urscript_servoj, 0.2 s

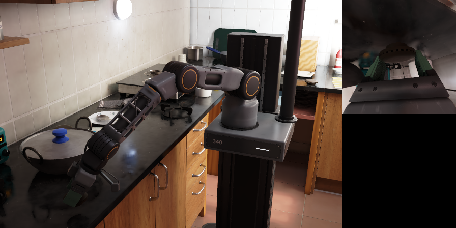R joints 27 70 55 -36 29 59, 653 -365 61, 30 -48 -83, 85 52 1, 71. Torso joints 581. Base. Camera 1431 318 672, -86 -39 -34, -41 91 0
servoj([0.4750, 1.2210, 0.9574, -0.6201, 0.5138, 1.0229])
rq_move(63)
set_torso([0.581])
set_base([0.000, 0.000, 0.0000])

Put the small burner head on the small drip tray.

servoj([0.4492, 1.0995, 1.0312, -0.5271, 0.5221, 0.8714])
rq_move(91)
